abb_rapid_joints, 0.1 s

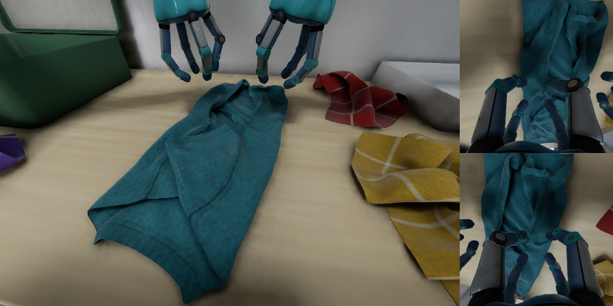R joints 85 36 -73 96 -94 78 32, 473 -46 893, 9 18 -98, -71 -68 -19, 44, tips 0 -28 123, 29 0 123, 0 29 123, -29 0 123. L joints 77 40 -63 94 -96 85 12, 490 93 891, 5 -18 -98, 56 -81 18, 43, tips 0 28 123, 28 0 123, 0 -28 123, -29 0 123. Torso joints 384. Base. Head 5 42. Camera 161 7 982, 74 7 -67, 9 -100 0
T_ROB_R: MoveAbsJ [85.1,36.5,-72.6,95.6,-94.0,77.7,31.9], vmax, fine, tool0;
T_ROB_R: g_MoveTo 43.8;
T_ROB_R: Set_thumb [0.0,-28.5,123.2];
T_ROB_R: Set_index [28.7,0.0,123.0];
T_ROB_R: Set_middle [0.0,28.7,123.2];
T_ROB_R: Set_ring [-28.6,0.0,122.9];
T_ROB_L: MoveAbsJ [77.0,39.8,-63.0,94.0,-96.0,84.8,12.2], vmax, fine, tool0;
T_ROB_L: g_MoveTo 43.2;
T_ROB_L: Set_thumb [0.0,28.5,123.0];
T_ROB_L: Set_index [28.2,0.0,123.4];
T_ROB_L: Set_middle [0.0,-28.2,123.0];
T_ROB_L: Set_ring [-28.6,0.0,123.4];
Set_torso [383.9];
Set_base [0.0,0.0,0.0];
Set_head [5.1,41.9];

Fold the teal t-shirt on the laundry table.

T_ROB_R: MoveAbsJ [87.3,35.8,-73.6,89.2,-93.7,80.8,30.1], vmax, fine, tool0;
T_ROB_R: g_MoveTo 47.4;
T_ROB_R: Set_thumb [0.0,-30.5,123.2];
T_ROB_R: Set_index [30.7,0.0,123.0];
T_ROB_R: Set_middle [0.0,30.6,123.2];
T_ROB_R: Set_ring [-30.6,0.0,122.9];
T_ROB_L: MoveAbsJ [80.6,36.4,-64.5,85.3,-97.5,86.5,9.2], vmax, fine, tool0;
T_ROB_L: g_MoveTo 47.7;
T_ROB_L: Set_thumb [0.0,30.4,123.0];
T_ROB_L: Set_index [31.1,0.0,123.4];
T_ROB_L: Set_middle [0.0,-31.0,123.0];
T_ROB_L: Set_ring [-30.4,0.0,123.3];
Set_head [5.0,41.8];
